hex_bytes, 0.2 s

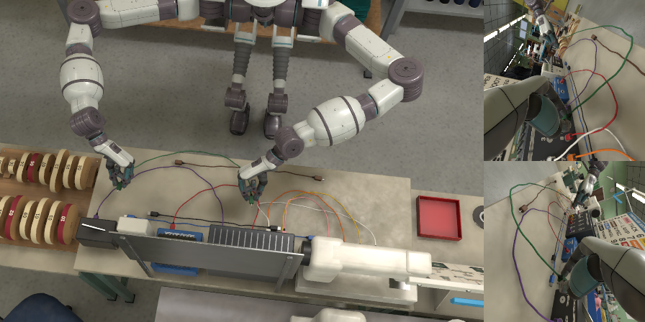R -413 1643 677, -13 82 -56, 95 -6 -31, 1, tips 20 43 153, 24 73 155, 9 56 78. L 54 1632 623, 0 82 -57, 99 6 9, 1, tips 20 -43 153, 24 -73 155, 9 -55 79. Base. Camera 1757, 1 91 42, 100 -1 0

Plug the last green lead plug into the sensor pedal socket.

6C0803913754819704FFF80080080080080080080080080070B6919188A78138EFFFF800800800800800800800800800800800800
